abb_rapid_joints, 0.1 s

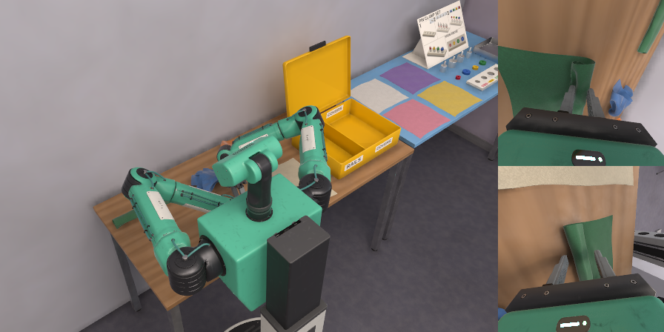R joints 93 43 -116 103 111 -82 -37, 465 -230 42, -48 1 -88, -88 1 48, 52. L joints 93 -6 -121 114 47 -83 42, 443 -94 27, 60 -2 -80, 80 0 60, 24. Torso joints 613. Base. Camera -689 591 1519, 59 -44 -67, -61 -79 -1
T_ROB_R: MoveAbsJ [92.7,43.4,-116.0,102.9,111.1,-81.7,-36.7], vmax, fine, tool0;
T_ROB_R: g_MoveTo 52.4;
T_ROB_L: MoveAbsJ [92.7,-5.8,-121.1,113.9,47.0,-82.6,42.3], vmax, fine, tool0;
T_ROB_L: g_MoveTo 23.8;
Set_torso [612.5];
Set_base [0.0,0.0,0.0];

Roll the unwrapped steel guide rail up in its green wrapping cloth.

T_ROB_R: MoveAbsJ [90.7,40.6,-116.3,97.0,117.3,-86.6,-40.4], vmax, fine, tool0;
T_ROB_R: g_MoveTo 51.4;
T_ROB_L: MoveAbsJ [92.0,-9.3,-124.6,114.4,40.8,-88.7,47.8], vmax, fine, tool0;
T_ROB_L: g_MoveTo 0.1;
Set_torso [614.9];
Set_base [0.2,0.1,0.0];
